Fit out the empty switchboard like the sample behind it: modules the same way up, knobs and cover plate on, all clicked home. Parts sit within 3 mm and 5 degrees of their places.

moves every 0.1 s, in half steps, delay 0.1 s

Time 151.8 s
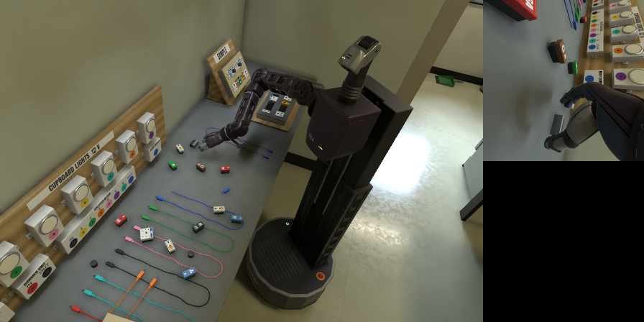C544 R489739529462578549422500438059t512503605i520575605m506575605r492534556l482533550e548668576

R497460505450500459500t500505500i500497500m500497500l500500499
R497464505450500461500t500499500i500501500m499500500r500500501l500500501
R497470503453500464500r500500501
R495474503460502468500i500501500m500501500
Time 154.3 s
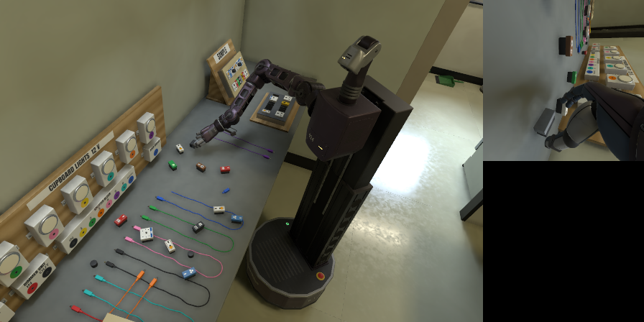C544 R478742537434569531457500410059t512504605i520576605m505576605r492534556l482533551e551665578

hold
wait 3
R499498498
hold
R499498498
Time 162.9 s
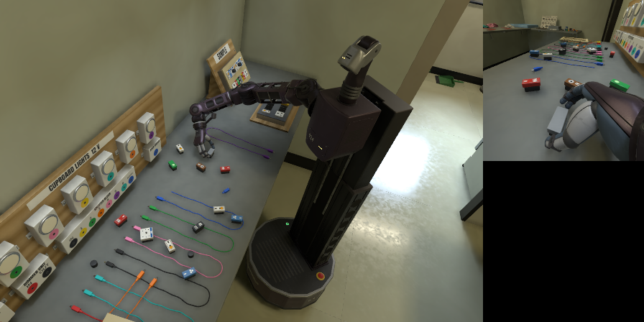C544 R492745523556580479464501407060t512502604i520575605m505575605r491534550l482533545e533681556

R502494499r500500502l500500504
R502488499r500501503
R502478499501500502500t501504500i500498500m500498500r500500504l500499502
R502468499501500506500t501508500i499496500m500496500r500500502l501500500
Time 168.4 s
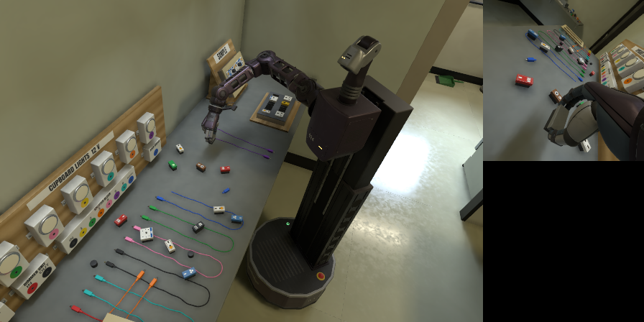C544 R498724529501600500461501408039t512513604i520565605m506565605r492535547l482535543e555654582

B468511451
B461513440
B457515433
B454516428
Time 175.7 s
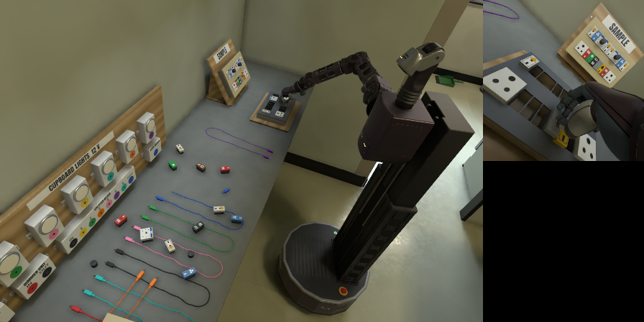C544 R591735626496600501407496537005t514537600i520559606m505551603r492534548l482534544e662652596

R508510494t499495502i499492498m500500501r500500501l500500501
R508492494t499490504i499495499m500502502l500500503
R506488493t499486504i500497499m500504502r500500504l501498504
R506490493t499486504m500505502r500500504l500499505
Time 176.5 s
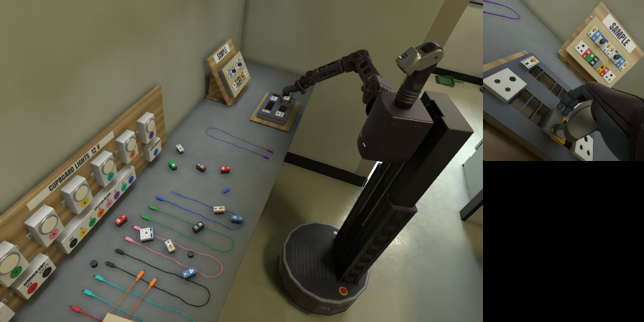C544 R592733626498600500407498537022t513522604i520559606m505556605r492534553l482533550e663649596

R501494494t501509499i499494498m500496499r500500501l501500499
R501488494500500498500t501513497i499492498m500494498r500500498l501500498
R501488494t501511497i499492498
R501496494i500493499m500496499r500500498l501500498
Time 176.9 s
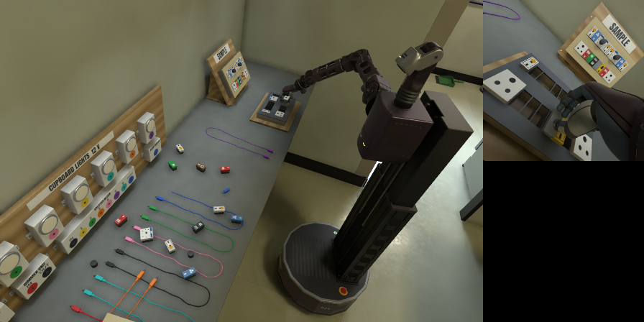C544 R592732626499600500407499537005t514534602i519553604m505551604r492534553l483533548e664648596

R499504496t500504499i500497499r500500498l501500498
R499510496t499490503i501502501m500503502r500500502l500500502
R499512498r500500502l500500502
R499512496
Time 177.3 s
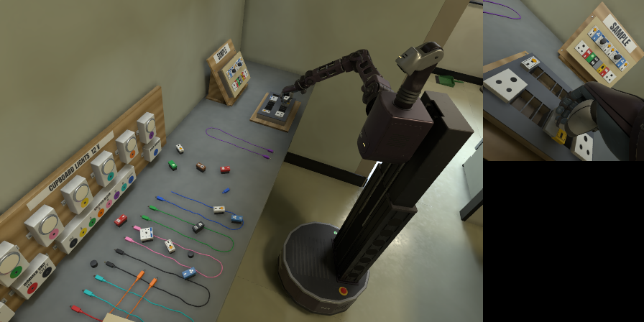C544 R592733626499600500407499537009t513530604i520552605m505552605r492534554l483532549e663649596

R501514496r500500502l500500501
R501518496t499496501
R501522496l500500501
R501524496t499496501m500502501
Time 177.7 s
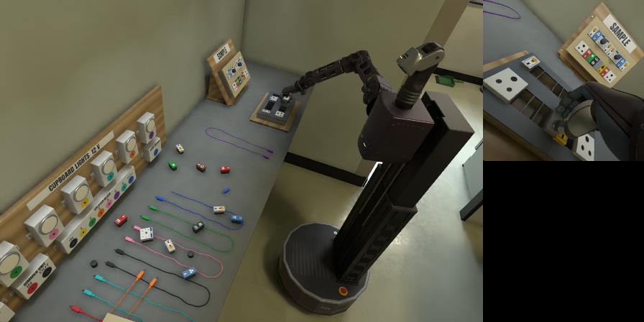C544 R592734626498600501407498537011t513528604i520551605m505551604r492534555l482532550e663651596

R502528499i500502501
R502532499t499495501m500503502
R502536499i500503502m500504502
R500536498i500503501
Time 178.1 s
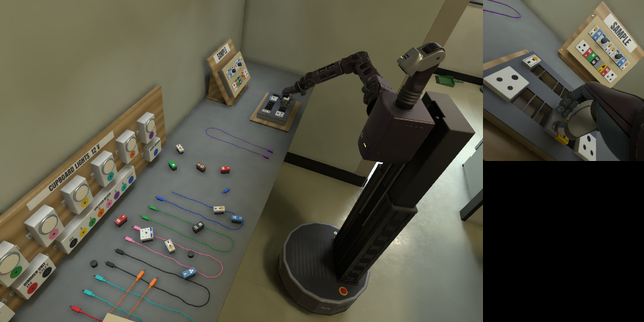C544 R592735626498600501407498537012t512527604i520552605m505553605r492534555l482533550e662652596

R500540498
R500546498t500494502i501503501
R495506505500500500500i501503501
hold
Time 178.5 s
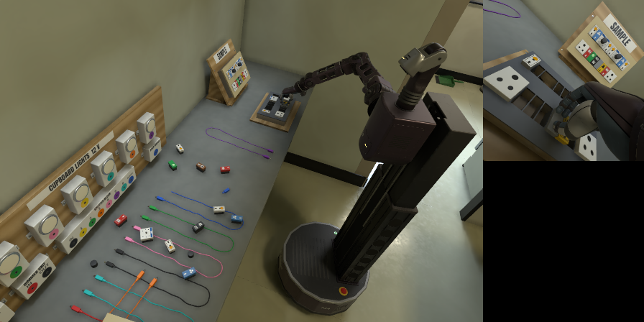C544 R592735626498600501407498537016t513525605i520554606m505554606r492534555l482533550e662652596

R495506505500500500500t500493501i501503500
Ri500499499m500499499
Rt498498500
Rt498498500
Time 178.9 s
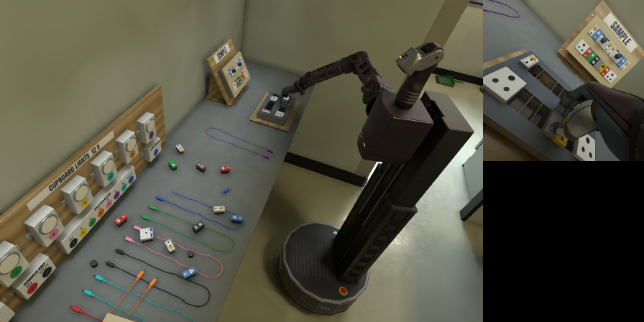C544 R591735627498600501407498537017t514524605i520554605m505553605r492534555l482533550e662651596

Rt497496500i500501500m500502500
R501500496t497495500i500502500
R501490496
R500484498
Rt500501500
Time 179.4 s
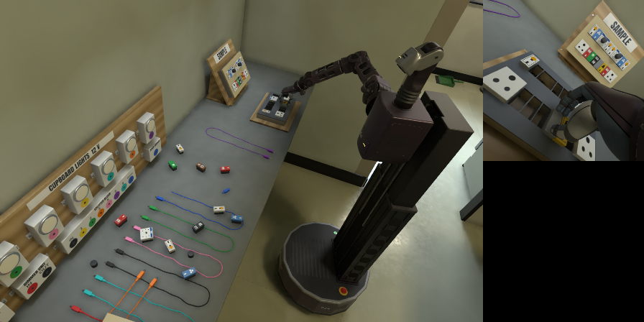C544 R592734627498600501407498537023t512520605i520555605m505556605r492534555l482533550e663650596

Rt501503500
hold
Rt501502500
R499496496
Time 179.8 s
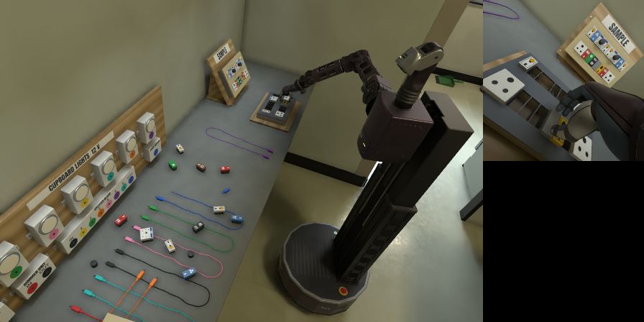C544 R591733627498600501407498537021t512522605i520556605m505556605r492534555l482533550e663650596

R499484496
R496468491t500494500i500507500m500507500
R487454476499498498500t500483500i500518500m500518500
R474452455499494496500
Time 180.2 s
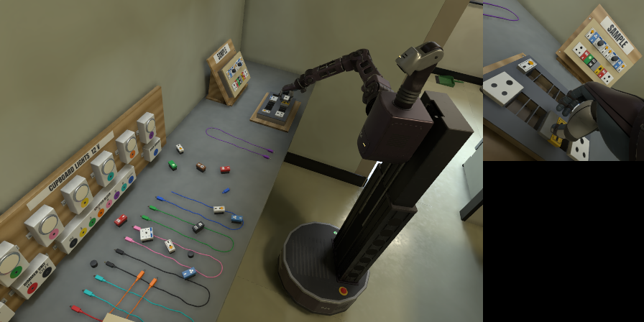C544 R591728626498600501407498537026t512520605i520559605m505559605r492534555l482533550e664646596

R454470425499492498500
R441490404499490498500
R433500392498488500500
R433502392500486500500
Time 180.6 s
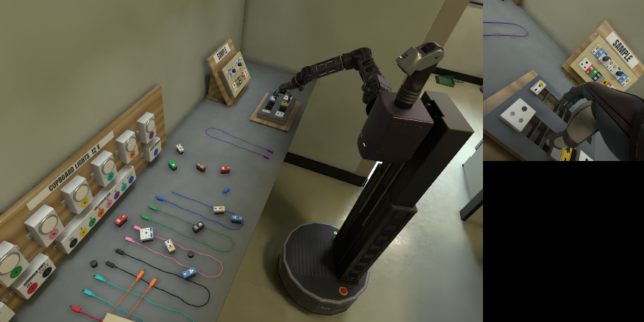C544 R581723610501600500405501531055t512506605i520573605m505573605r492534555l482533550e662650596

R434504390500486500500
R433502392500488500500
R432502389500488502500
R433504392500486502500
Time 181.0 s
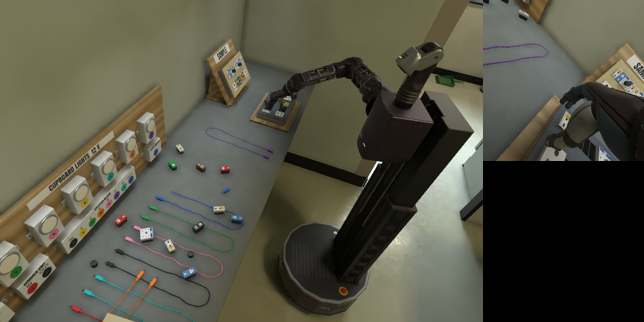C544 R568724588501600500403501522055t512505605i520573605m505574605r492534555l482533550e653664595

R434504390500486500500
R435502392500488500500e422562465
R434502390500488500500e419554460
R433502392500486500500e418548454
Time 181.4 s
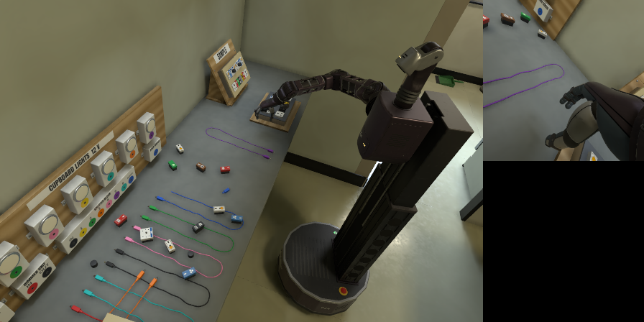C544 R552725563500600500401500512055t512505605i520573605m505574605r492534555l482533550e637678588

R435504392500486500500e418544446
R435502392500488500500e420536440
R436502390500488502500e419530433
R435502392500488502500
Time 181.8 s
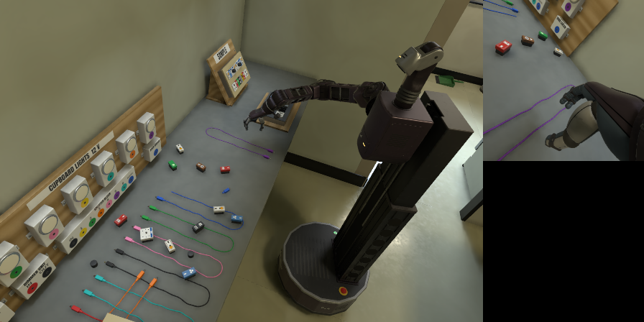C544 R540725544501600500400501504055t512505605i520573605m505574605r492534555l482533550e620686575

R435502392500486500500
R435502392500486500500
R437502393500488502500
R435502392500488502500
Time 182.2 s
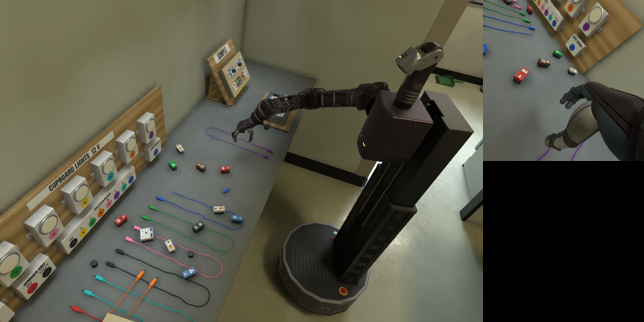C544 R527726522501600500400501495055t512505605i520573605m505574605r492534555l482533550e604688558

R435502392501488502500
R442508400501488502500
R455522421500490502500
R471534448
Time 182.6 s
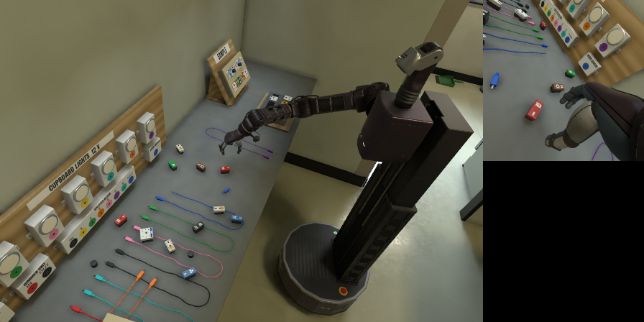C544 R514728501501600500401501486055t512505605i520573605m505574605r492534555l482533550e593686539

R487536476500498502500
R497532493
R502518500
hold
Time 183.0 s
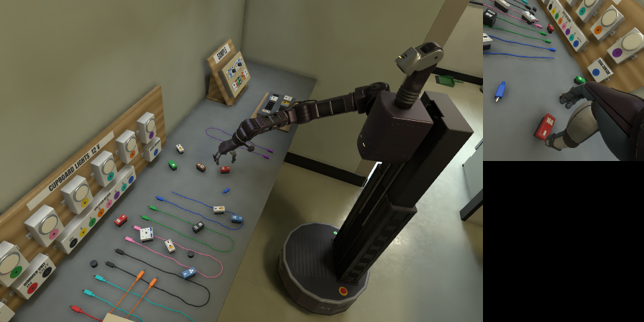C544 R511735497500600500401500484055t512505605i520573605m505574605r492534555l482533550e593687534

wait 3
R502500499
R504500499
hold
hold
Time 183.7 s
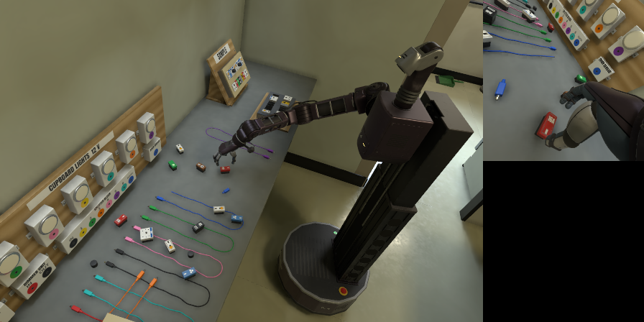C544 R511735497500600500401500485055t512505605i520573605m505574605r492534555l482533550e593688534

hold
R502508499500496500500
R502518499500492500500
R502532500500490498500
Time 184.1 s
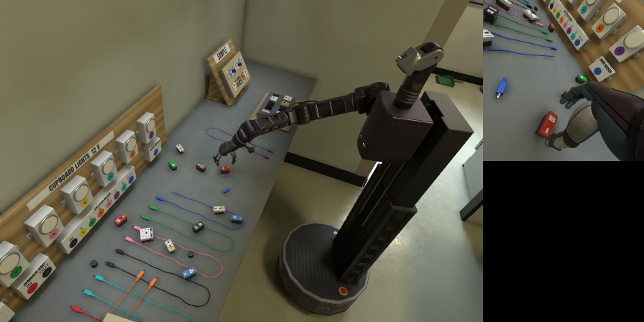C544 R511738497500600500402500481055t512505605i520573605m505574605r492534555l482533550e593688534

R502538500500490500500
R502534499500492500500
R502524499t500505500i500494500m500494500
R503512497t500511500i500488500m500488500
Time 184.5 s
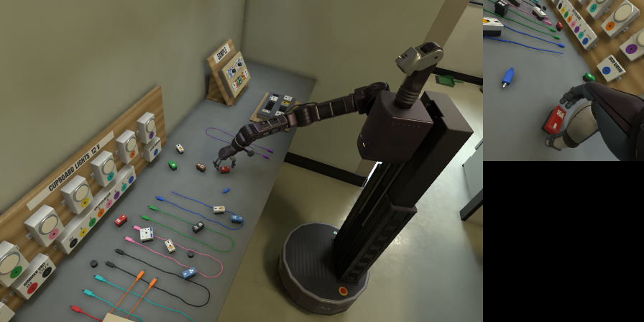C544 R511744497501600500403501477054t512506605i520572605m505573605r492534555l482533550e594690532

R503506497t500512500i500488500m500488500
R500502498t500510500i500495500m500495500
Rt500501500i499499500m500500499
R502502499t501506499i499498499m500498499r500500499l500500499
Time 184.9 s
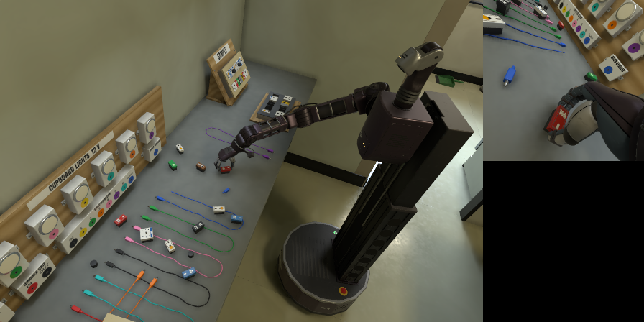C544 R511744497501600500403501477041t512511605i520565606m505565605r492534555l482533550e594690531

Rt501511498i499495499m500495498r500500497l500500498
Rt501512498l501500498
Rt501513498i499493499m500493499l501500498
Rr500500498l501500498
R500492498r500500498
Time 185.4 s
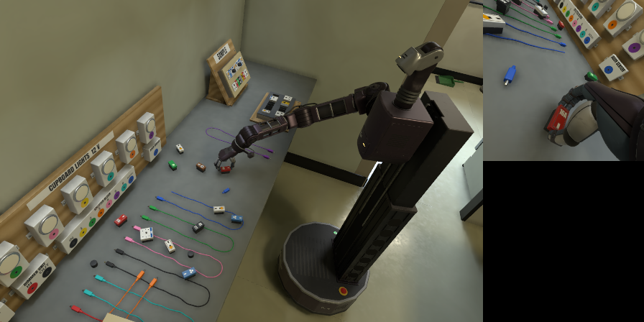C544 R511745497501600500403501477039t512513604i520565605m505565605r492534553l483533548e594690531

R500476498r500500498l500500498
R500448498e494482523
R502414499r500500498l500500498e490470535
R511404513502502500500
